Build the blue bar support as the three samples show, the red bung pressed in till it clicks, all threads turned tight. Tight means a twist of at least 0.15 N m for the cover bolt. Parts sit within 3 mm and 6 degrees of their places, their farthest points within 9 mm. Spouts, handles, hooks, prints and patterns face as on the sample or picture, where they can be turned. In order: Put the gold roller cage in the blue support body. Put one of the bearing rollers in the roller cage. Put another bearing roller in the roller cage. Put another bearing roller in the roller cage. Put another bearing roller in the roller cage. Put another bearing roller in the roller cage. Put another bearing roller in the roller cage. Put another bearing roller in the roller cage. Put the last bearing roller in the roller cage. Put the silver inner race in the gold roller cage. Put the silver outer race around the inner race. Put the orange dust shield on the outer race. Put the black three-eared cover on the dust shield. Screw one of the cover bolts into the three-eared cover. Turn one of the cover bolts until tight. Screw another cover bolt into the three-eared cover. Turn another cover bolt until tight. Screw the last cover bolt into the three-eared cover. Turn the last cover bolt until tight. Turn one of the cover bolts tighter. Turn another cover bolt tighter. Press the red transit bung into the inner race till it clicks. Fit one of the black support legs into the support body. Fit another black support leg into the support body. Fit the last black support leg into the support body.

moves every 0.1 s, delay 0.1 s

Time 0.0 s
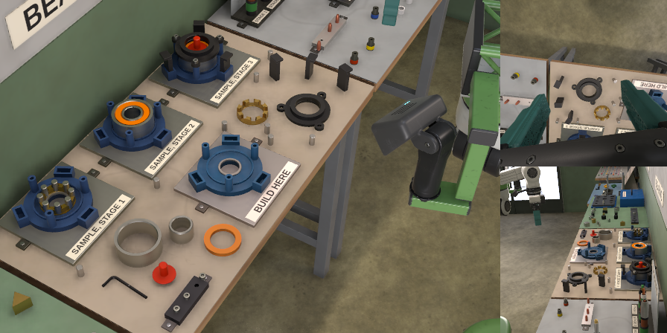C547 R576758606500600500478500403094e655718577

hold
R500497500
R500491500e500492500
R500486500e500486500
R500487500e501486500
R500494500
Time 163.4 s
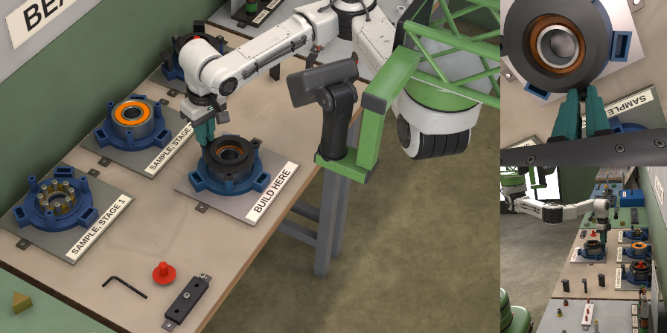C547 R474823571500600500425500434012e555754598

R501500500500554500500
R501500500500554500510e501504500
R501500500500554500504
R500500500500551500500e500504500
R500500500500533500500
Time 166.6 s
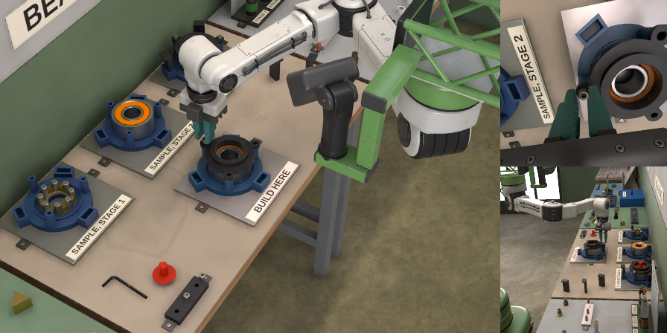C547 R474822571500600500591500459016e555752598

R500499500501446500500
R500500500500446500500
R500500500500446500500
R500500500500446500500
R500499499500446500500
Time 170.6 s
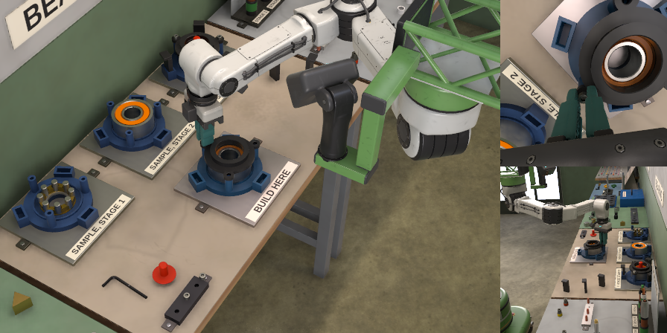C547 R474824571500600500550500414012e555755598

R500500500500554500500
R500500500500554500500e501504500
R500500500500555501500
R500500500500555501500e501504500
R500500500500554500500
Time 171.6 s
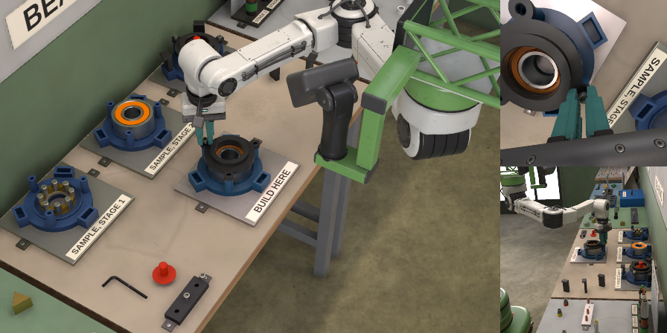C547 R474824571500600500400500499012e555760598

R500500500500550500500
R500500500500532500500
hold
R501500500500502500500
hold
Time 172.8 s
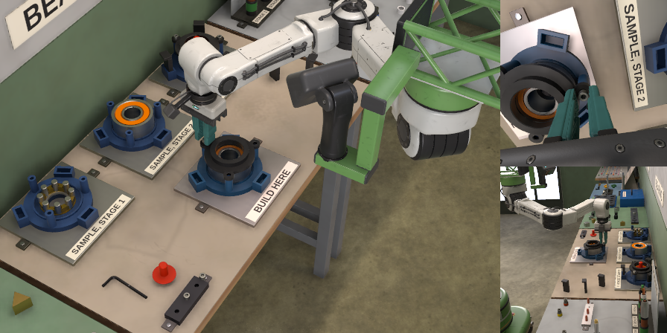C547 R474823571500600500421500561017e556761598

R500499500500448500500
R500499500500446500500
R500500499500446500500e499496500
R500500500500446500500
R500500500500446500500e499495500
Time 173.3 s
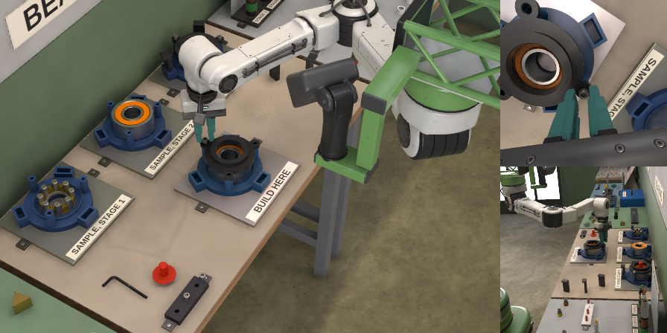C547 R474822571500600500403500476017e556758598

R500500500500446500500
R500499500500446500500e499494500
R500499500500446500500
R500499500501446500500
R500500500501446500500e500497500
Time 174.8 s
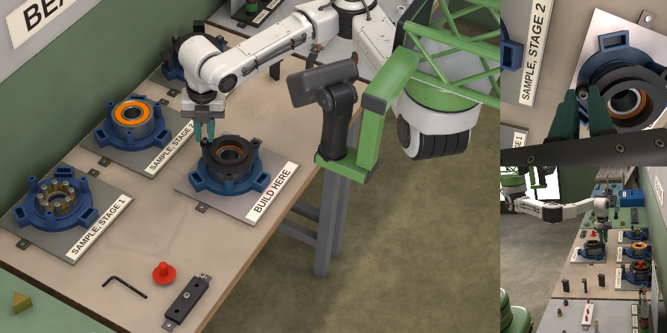C547 R474822571500600500600500507017e555753598

R500500500500446500500e500498501
R500499500500446501500
R500500500500446500500e500497500
R500500500501446500500
R500499500501446500500e500496500
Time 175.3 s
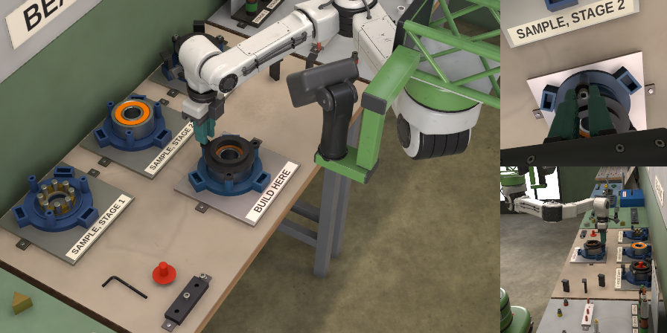C547 R474822571500600500549500587017e555752598

R501500500500450500500
R500504500500468500500
R500508500500488500500
hold
hold
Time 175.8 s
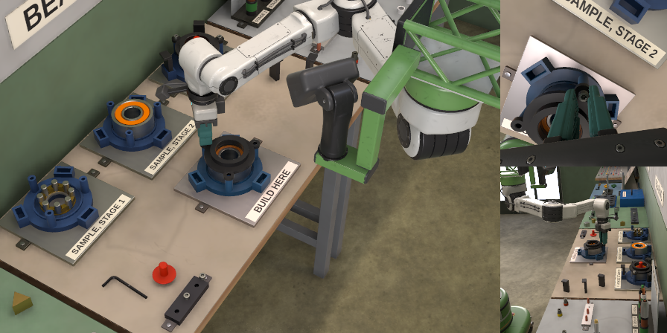C547 R474823571500600500483500599017e555752598

R500500499
R500500499500500500491
hold
R500500500
hold
hold
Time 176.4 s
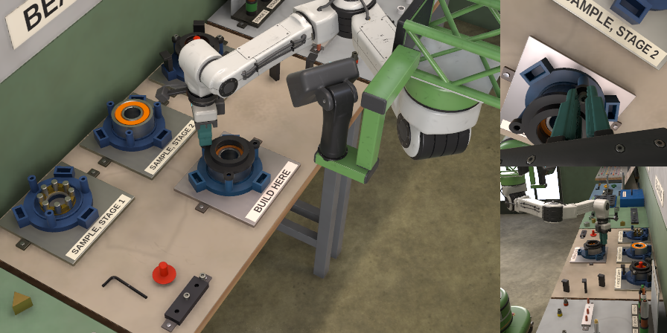C547 R474824571500600500483500599012e555753598

hold
R501500500500500500495
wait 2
R500500500499522500500e499499500
R500500500499544500500
R500500500500553500500
R500500500500554500500e500501500
R500500500500554500500
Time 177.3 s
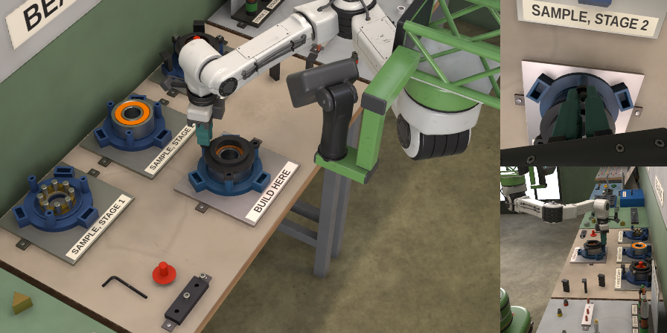C547 R474824571500600500533500594012e555754598

R500500500500554500500
R500500499500554500500e500503500
R500500499500554500500
R500500499500554501500
R500500500500554501500e501505500
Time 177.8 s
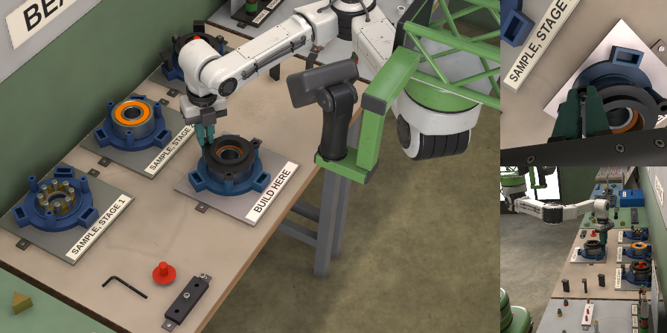C547 R474824571500600500597500524012e555755598

R500500500500554500500
R500500500500554500500e500502500
R500500499500554501500
R500500499500554501500
R500500500499554501500e501504500
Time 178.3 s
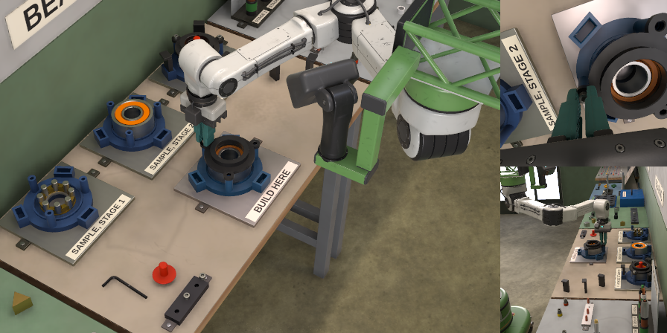C547 R474824571500600501573500432012e555757598

R500500500499554500500
R500500500500554500500
R500500500500554500500e501505500
R500500500500554501500
R500500500500554501500
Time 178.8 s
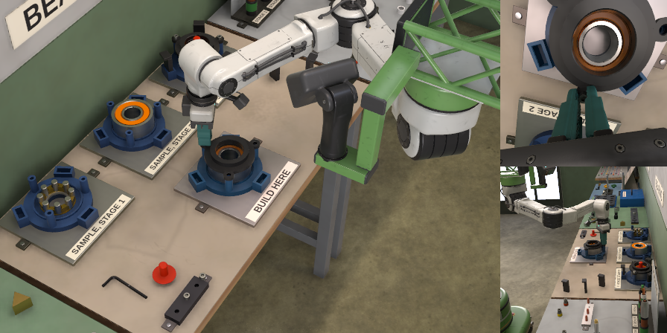C547 R474824571500600500484500401012e555760598

R500500500500554500500e502506500
R500500500499554500500
R500500500500554501500e502505500
R500500500500554501500
R500500500500554500500e500507499
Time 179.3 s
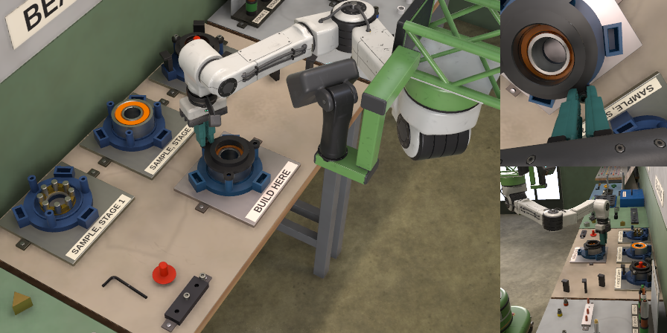C547 R474824571500600500409500460012e556763598

R500500500500554500510
R500500500500554500505e500507499
R500500500500550500500
R500500500500532500500
hold
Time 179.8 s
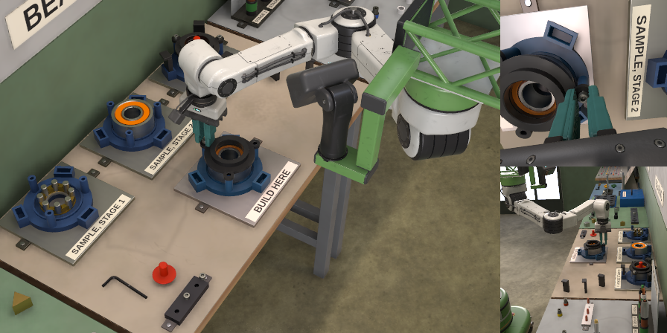C547 R474824571500600500411500545016e556767597

hold
hold
hold
hold
R500495500
R501491500500497501500e502491502
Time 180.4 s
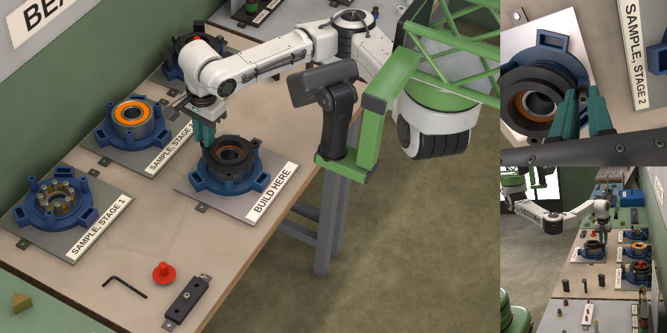C547 R474824571500600500421500561017e556768597

R501492500500478500500
R500497500500458500500
R499499500500448500500e500493501
R500499500500446500500
R501500500500446500500
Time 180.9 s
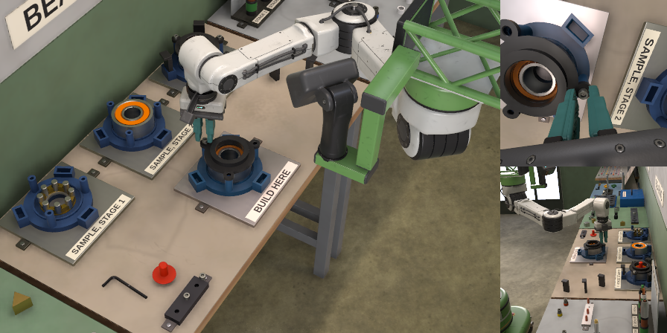C547 R474822571500600500400500505017e556764598

R501500500500446500500e501494501
R500500500500446500500
R500499500501446500500e497491500
R500500500501446500500
R500499500500446500500
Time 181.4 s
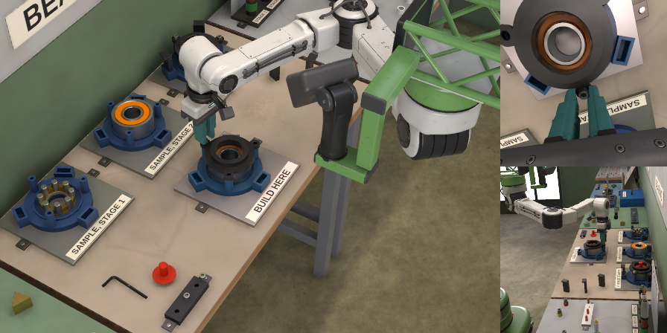C547 R474822571500600500441500419017e556761598

R500500500500446499500e499496500
R500500500500446499500
R500500500500446500500e498492500
R500500500500446500500
R501499500500446500500
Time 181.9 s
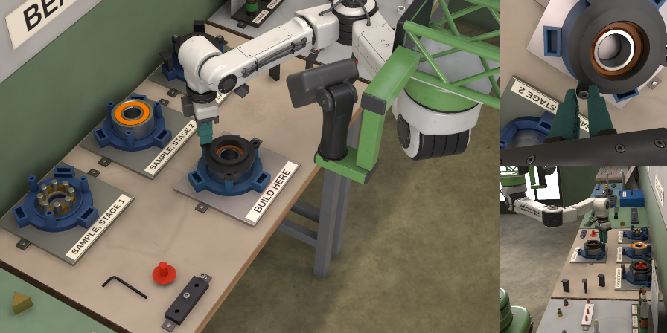C547 R474822571500600500535500406017e555758598

R500499499500446500500e500497500
R500499500500446500500
R500499500501445500500e499494500
R500500500500445500500
R500500499500446500500e499495500
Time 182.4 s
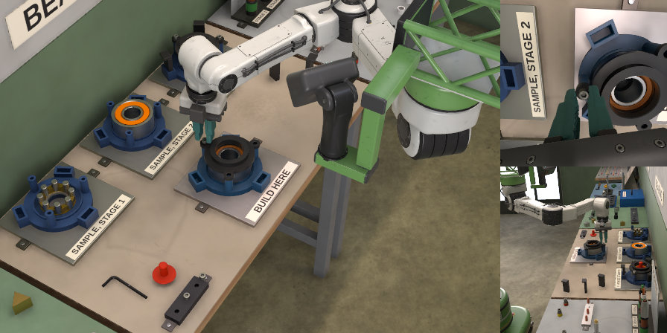C547 R474822571500600500598500479017e555756598

R500500500500446500500
R501499500500446500500
R500499500500446500500e500496500
R500500500500446500500
R500500500500446500500
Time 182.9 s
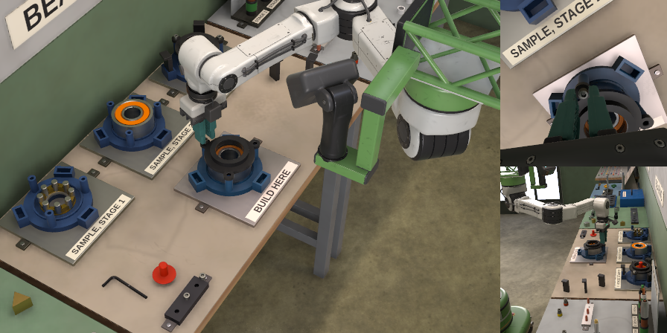C547 R474822571500600500578500563017e555754598

R500500500500446500500e499496500
R500499500500446500500
R500500500500449500500
R500504500500468500500
R500508500500488500500
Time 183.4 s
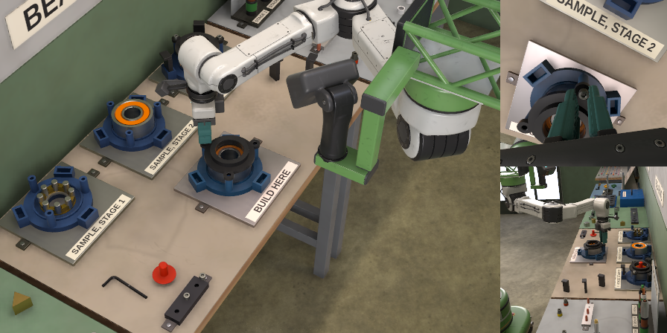C547 R474822571500600500486500599017e555753598

R500507499
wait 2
R501499500500500500491
hold
R500500500
hold
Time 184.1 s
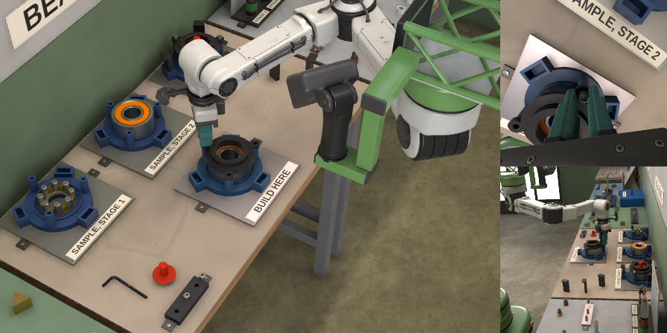C547 R474824571500600500481500598017e555755598

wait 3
R500500500500500500495
hold
hold
R500500500500522501500e500499500
R500500500500544501500
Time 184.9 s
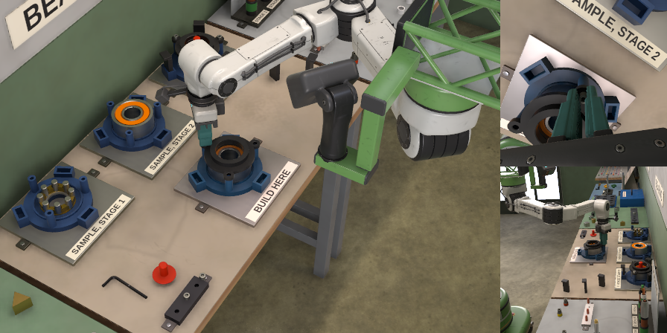C547 R474824571500600500484500599012e555755598

R500500500500553500500e500503500
R500500500500554500500
R500500500500555500500e500504500
R500500500500554500500
R500500500500554500500e501504500
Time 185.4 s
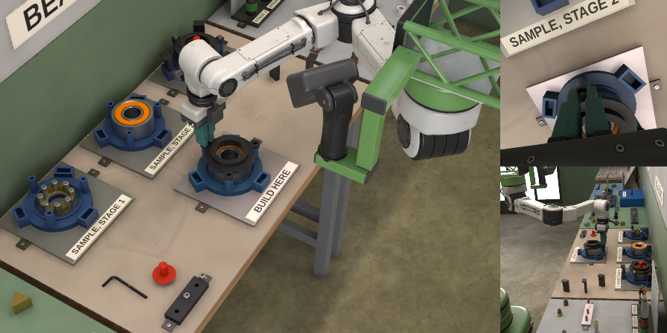C547 R474824571500600500573500568012e555756598

R500500500500554500500
R500500500500555500500e501504500
R500500500500555501500
R500500500500554501500e500502500
R500500500500554500500
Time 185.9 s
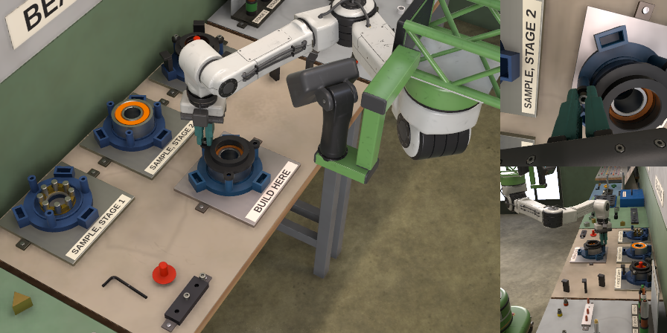C547 R474824571500600500597500476012e555759598

R500500500500554500500
R500500500500554500500
R500500500500554500500e502505500
R500500500500554501500
R500500500500554501500e502505500
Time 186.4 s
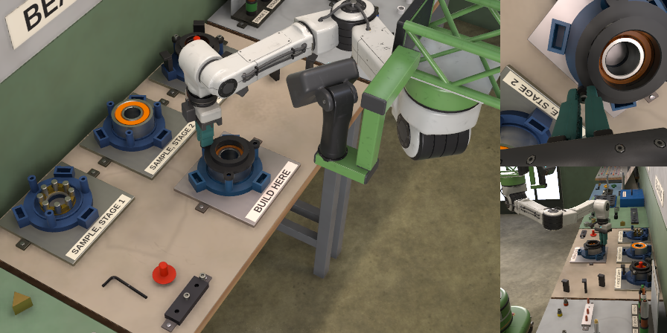C547 R474825571500600500533500406012e555762598

R500500500500555500500
R500500500500555500500
R500500500500554500500e500507499
R500500500500554501500
R500500500500554501500e500507499
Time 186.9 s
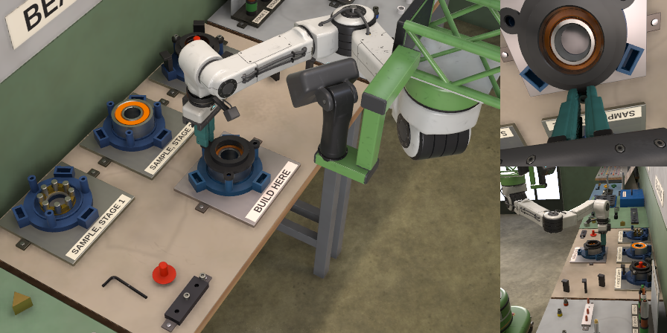C547 R474825571500600500439500421012e556765597

R500500500500554501500
R500500500499554500500e501508499
R500500500499554500500
R500500500500555501510e500509498
R500500500501555501505
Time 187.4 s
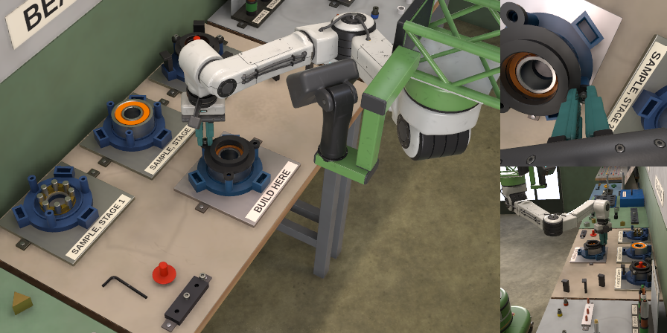C547 R474825571500600500400500498012e556770597

R500500500500551500500e500508498
R500500500500532500500
R500500500500512500500
hold
hold
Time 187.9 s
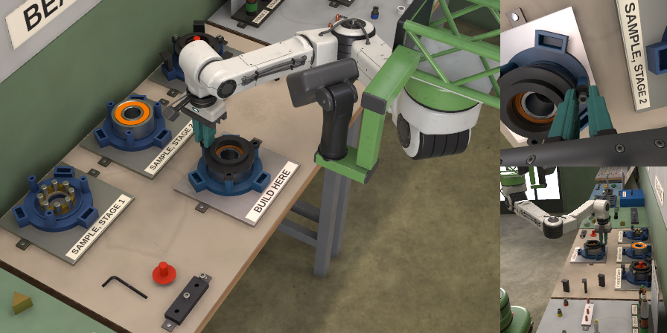C547 R474825571500600500422500562017e556773596

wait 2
R500495500
R500489498500498500500
R500482491500490500500
R499478482500480500508
R498482469500471500500e486486498
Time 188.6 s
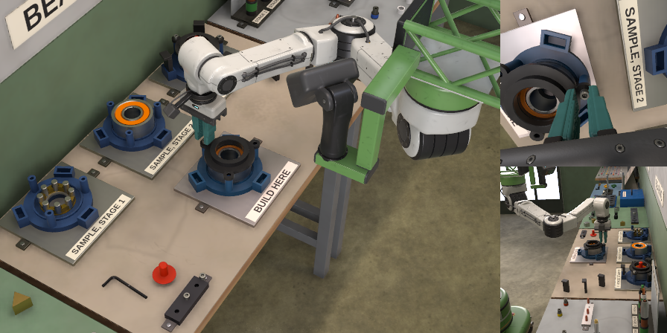C547 R474821569500600500418500557017e555771596

R497489456500466500500e481490495
R497496450500464500500e476496491
R497499449500464500500e474497489
R497501450500464500500
R497503449500463500500
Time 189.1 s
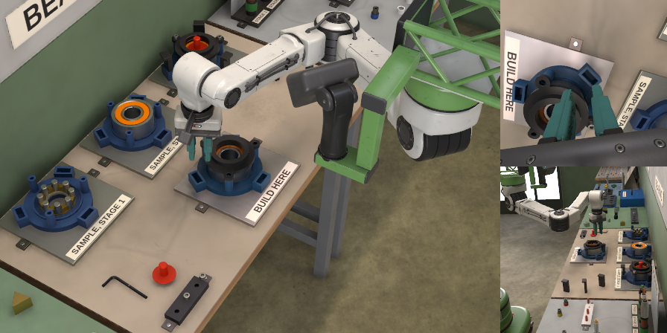C547 R472815547500600500400500500025e544767593

R497504449500463499500
R496505449500464499500
R496506450499464500500e469498479
R497507450499464500500
R497508450500464500500
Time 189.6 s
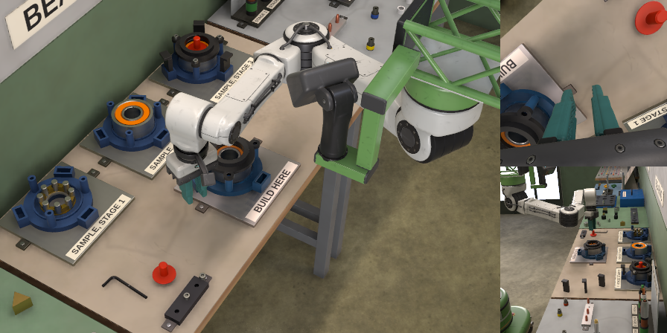C547 R470817523500600501418500443025e528767583

R497509450500464500500
R497510451500463500500
R497511451500463500500e472501468
R497513451500464500500e474502467
R497515453499464500500e476502466
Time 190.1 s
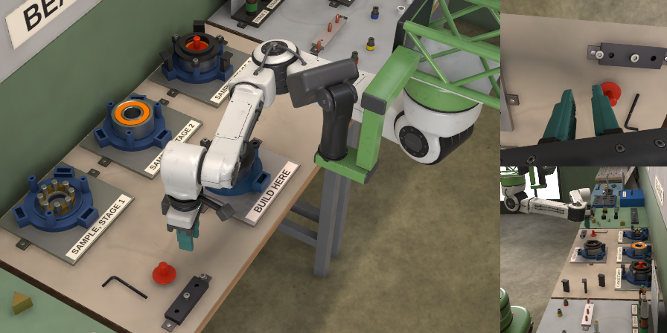C547 R468823494500600501479501402025e512768568

R497517460499464500500e481504470
R497517468500464501500e486503476
R499515480500469501500
R499511490500475500500
R500506498500486500500
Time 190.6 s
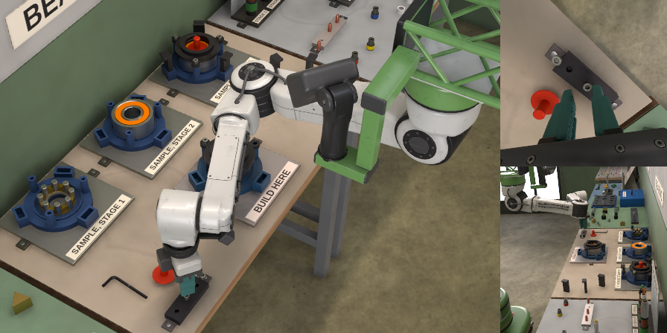C547 R467832475500600500541500409025e502769553

hold
hold
R500499500500500500500
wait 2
R501502500
R501505500
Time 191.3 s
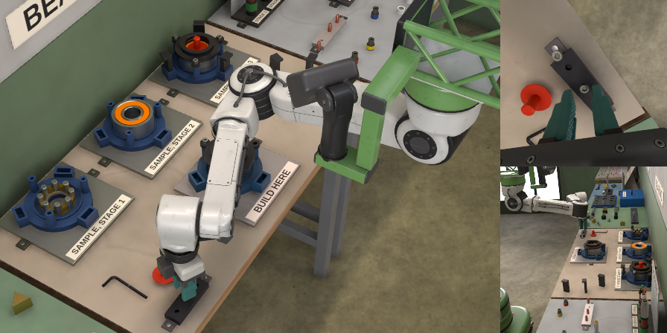C547 R467833474500600500553500415025e502770552

R501509500
R501512500
R501511500
R500507500
hold
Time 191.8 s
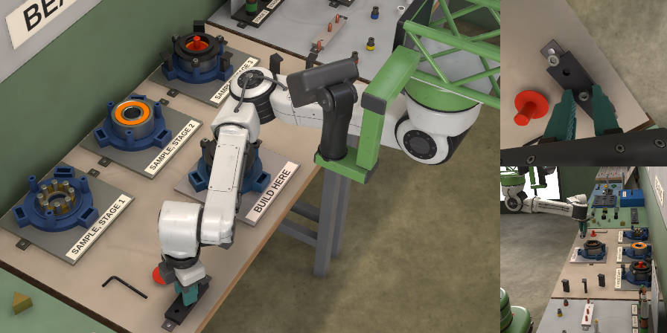C547 R467838474500600500553500415025e503773552

hold
R500500500500500500483
hold
hold
hold
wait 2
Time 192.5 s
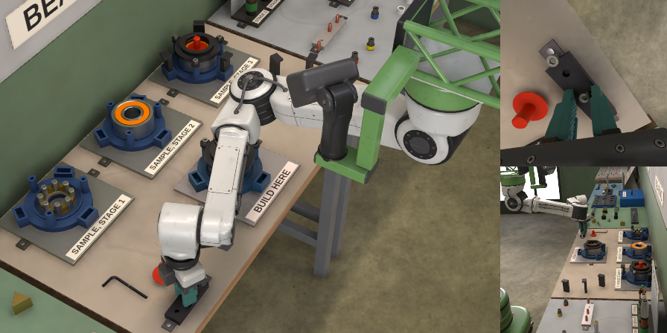C547 R467839474500600500553500415017e503773552

hold
hold
R501500500500500500495
hold
hold
R500500500
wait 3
R500501500
hold
hold
R500497500
R500492500
R500486500
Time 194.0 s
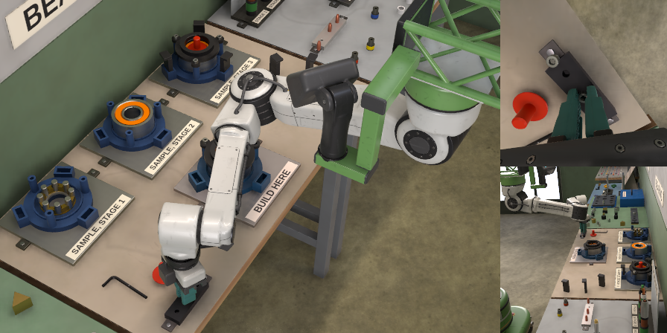C547 R467839474500600500553500415011e503773552

R501482502500498500500e499487504
R505477513500488500500e504483514
R510475526500477500500e511479526
R514476537500469500500
R516480542500465499500
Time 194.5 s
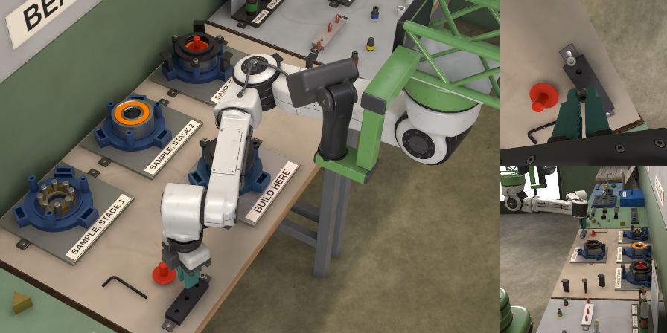C547 R469829480499600500566501425011e505766558

R517483546500464499500
R517485547501464499500
R517486548501464500500e535482537
R517488548500464500500
R518489548500463499500
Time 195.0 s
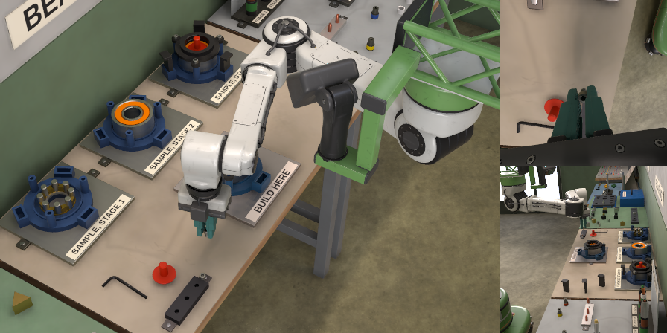C547 R478820504500600500598500481011e521757579

R518490548501463499500
R518491548501464500500e545488528
R518492548500464500500
R518494548500464500500
R518495549500463500500
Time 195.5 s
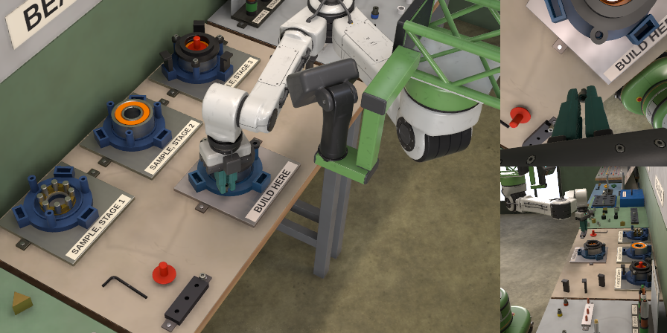C547 R487814529500600500589500546011e544752594

R518496549501463500500
R518498549501463500500e546493511
R517501549501464500500
R517504548500464499500
R515510541500463499500
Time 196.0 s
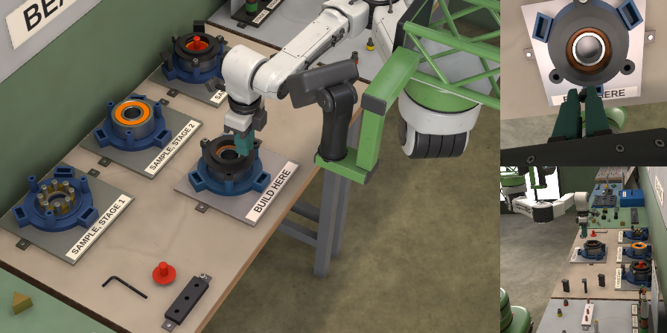C547 R496813553500600500547500588011e570750602

R512514532500464500500
R507514520501469501500e516505501
R503511509501475500500
R501506503500485500500
hold
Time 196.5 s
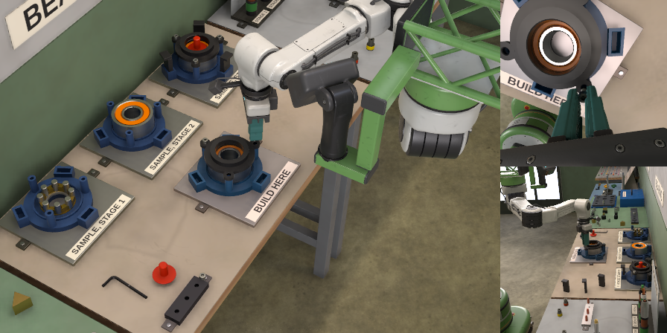C547 R503819570500600500484500599011e582752602

hold
R500500499
hold
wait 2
R500502499
R501504499
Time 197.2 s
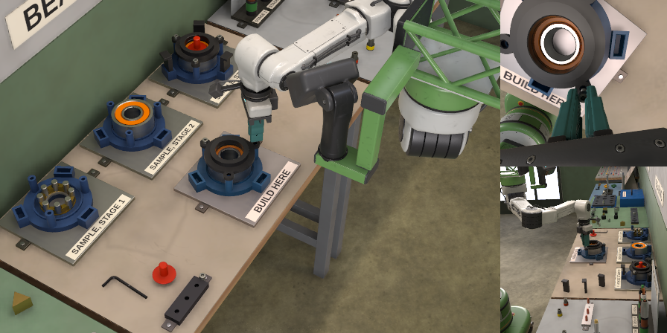C547 R503820570500600500480500598011e582753602

R501505499
R501505500
R500506500
R500506501
R500504501
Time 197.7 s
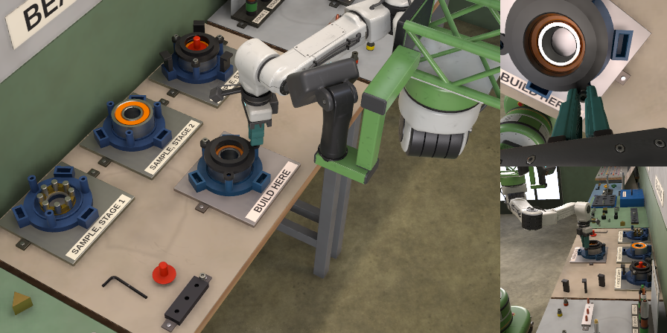C547 R502823571499600503481497598012e582755602

R499498502499501500500
hold
hold
hold
hold
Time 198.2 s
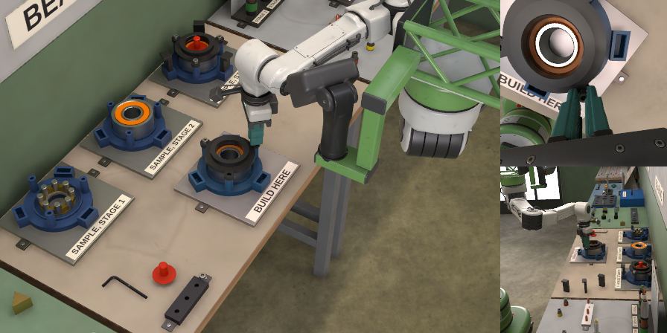C547 R503823570499600501480499598011e582755602

R500497501
R500496501
R500496501
R500498500
hold
hold
